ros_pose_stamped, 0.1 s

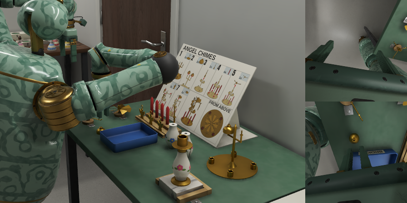R 360 -14 80, 0 -1 -100, 100 9 0, 19. L 390 366 202, 0 0 -100, 0 -100 0, 110. Base. Camera -239 -1266 636, 51 79 -35, 84 -54 1
right_pose: {position: {x: 0.3601, y: -0.0139, z: 0.0800}, orientation: {x: 0.676, y: 0.737, z: -0.003, w: 0.005}}
right_gripper: {position: 0.0188}
left_pose: {position: {x: 0.3898, y: 0.3664, z: 0.2023}, orientation: {x: -1.000, y: 0.000, z: 0.000, w: 0.001}}
left_gripper: {position: 0.1100}
base: {forward: 0.0000, left: 0.0000, turn_left: 0.000}

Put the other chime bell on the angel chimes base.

right_pose: {position: {x: 0.3547, y: -0.0046, z: 0.0726}, orientation: {x: 0.669, y: 0.743, z: -0.002, w: 0.000}}
left_pose: {position: {x: 0.3897, y: 0.3661, z: 0.2024}, orientation: {x: -1.000, y: 0.000, z: 0.000, w: 0.000}}
base: {forward: 0.0000, left: -0.0001, turn_left: 0.000}
